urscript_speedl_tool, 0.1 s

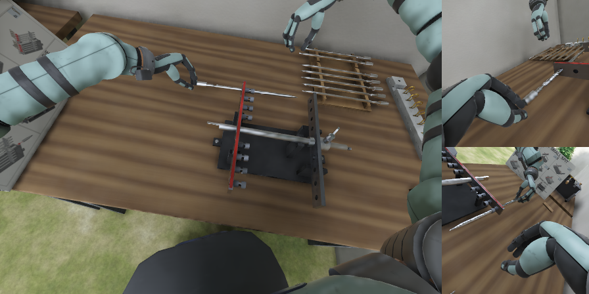R 224 277 453, 10 98 -17, -99 10 -2, 16, tips 13 25 105, 18 54 105, 4 53 105. L -54 354 378, 57 82 -9, -48 24 -84, 2, tips 13 -31 104, 17 -46 105, 3 -47 105. Base. Camera 422, 6 88 46, 100 -7 0

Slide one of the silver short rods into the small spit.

speedl(in_tool([0.000, 0.000, 0.000, 0.00, 0.00, 0.00]), a=5) # right
rq_move(203) # right
set_thumb([0.000, 0.000, 0.000]) # right
set_index([0.000, 0.000, 0.000]) # right
set_middle([0.000, 0.000, 0.000]) # right
speedl(in_tool([0.044, -0.023, 0.034, 0.00, 0.00, 0.00]), a=5) # left
rq_move(247) # left
set_thumb([0.000, 0.000, 0.000]) # left
set_index([0.000, 0.000, 0.000]) # left
set_middle([0.000, 0.000, 0.000]) # left
set_base([0.000, 0.000, 0.00])
